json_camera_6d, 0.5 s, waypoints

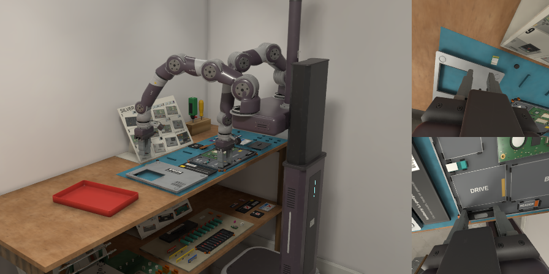R 93 126 2144, 1 96 30, 61 -24 75, 59. L -294 70 2117, -1 95 30, 48 -26 84, 34. Base. Camera 785, 0 -95 -30
{"right": {"position": [0.093, 0.126, 2.144], "rotation": [-0.789, -0.174, 0.589, 0.614, -0.239, 0.752], "gripper": 0.059}, "left": {"position": [-0.294, 0.070, 2.117], "rotation": [-0.879, -0.147, 0.454, 0.477, -0.260, 0.840], "gripper": 0.034}, "base": [0.000, 0.000, 0.000]}

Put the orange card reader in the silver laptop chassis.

{"right": {"position": [0.093, 0.126, 2.143], "rotation": [-0.790, -0.177, 0.588, 0.614, -0.245, 0.751], "gripper": 0.074}, "left": {"position": [-0.294, 0.070, 2.117], "rotation": [-0.879, -0.148, 0.453, 0.477, -0.259, 0.840], "gripper": 0.034}, "base": [0.000, 0.000, 0.000]}
